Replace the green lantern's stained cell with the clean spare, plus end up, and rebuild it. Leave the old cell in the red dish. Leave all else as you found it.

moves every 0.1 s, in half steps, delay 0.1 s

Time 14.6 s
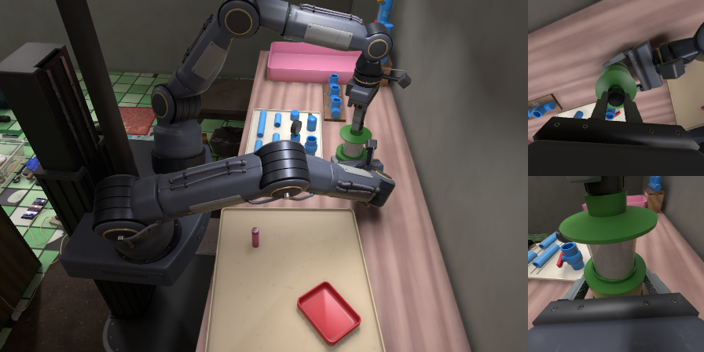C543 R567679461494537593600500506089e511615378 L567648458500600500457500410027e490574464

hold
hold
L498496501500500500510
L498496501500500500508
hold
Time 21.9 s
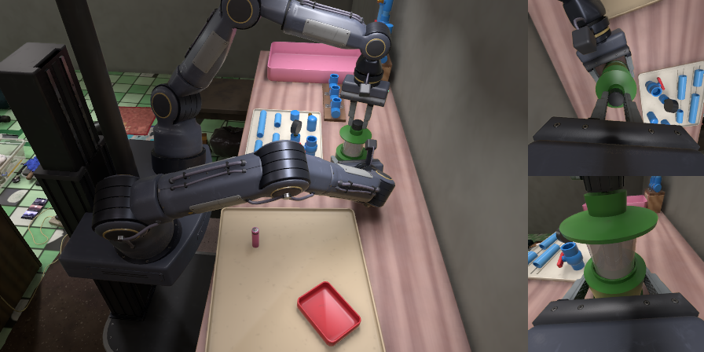C543 R567679461494537593600500506089e511615378 L568648458500600500404500528027e492574474

L499498498500382500500
L497498499500382500500
L497498499500382500500
L499498498500382500500
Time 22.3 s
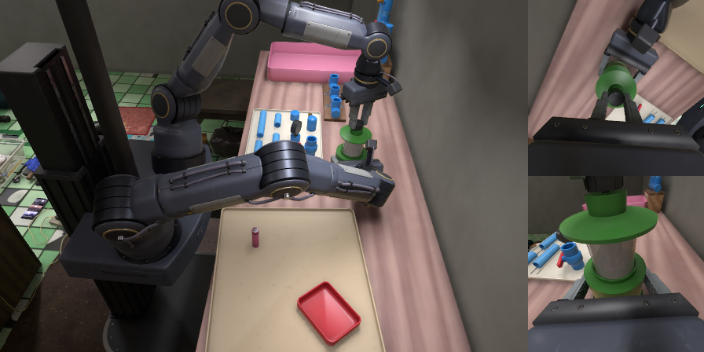C543 R567679461494537593600500506089e511615378 L568648458500600500415500448027e491574468

L499498498500390500500
L499498498500428500500
hold
L497498499499496498500
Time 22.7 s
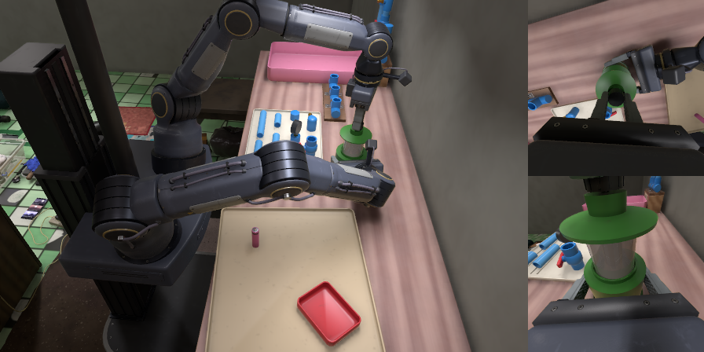C543 R567679461494537593600500506089e511615378 L568648458500600500462500408027e490574463

hold
hold
L499498498500500500510
L499498498500500500508
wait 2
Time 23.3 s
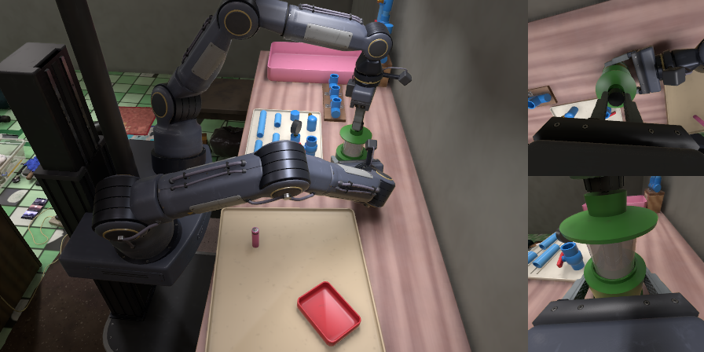C543 R567679461494537593600500506089e511615378 L567648458500600500462500407027e490574463

L498498501
hold
L498498501500508500500
L497498499500546500500
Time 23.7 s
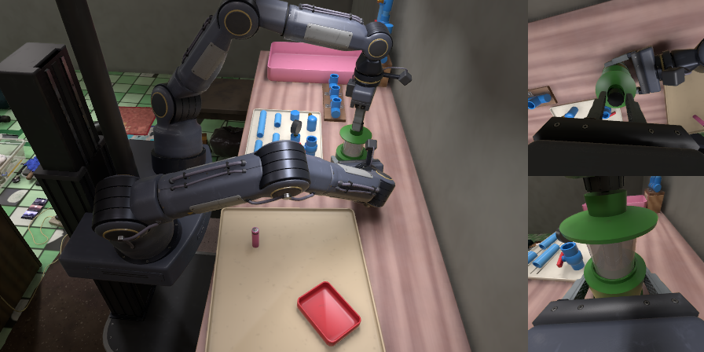C543 R567679461494537593600500506089e511615378 L568648458500600500462500408035e490574463

L497498499500588500500
L498500501500610500500
L498500501500618500500
L498498501500616500500
